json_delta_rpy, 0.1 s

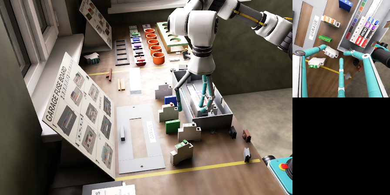R 583 50 116, -1 0 -100, -100 9 1, 51, tips 0 -65 200, 13 8 200, -13 8 200. Base. Camera 821 768 666, -7 -83 -56, -99 12 -6

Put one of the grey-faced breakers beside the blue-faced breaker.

{"arm": {"position": {"x": 3.2, "y": 7.7, "z": -3.7}}}
